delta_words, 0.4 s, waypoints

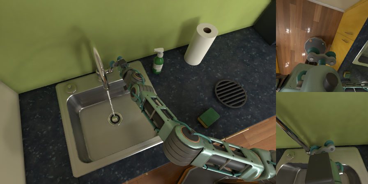R -83 680 522, -52 26 82, 84 0 54, 40. L 161 507 -324, 0 100 0, -37 0 93, 40. Camera 1718, 4 89 45, 100 -4 0

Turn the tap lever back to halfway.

R right 50 up 24 near 72 tipaway 0 L near 1 tipaway 0
